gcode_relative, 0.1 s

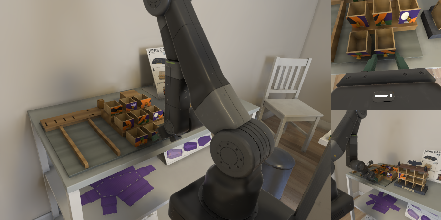R 433 -46 34, 71 0 -71, -1 -100 0, 52. Base. Camera -162 448 547, 68 -58 -45, -62 -78 7

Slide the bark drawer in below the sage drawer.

G91 G1 X0.0 Y0.0 Z0.0 A0.0 B0.0 C0.0 S22.2
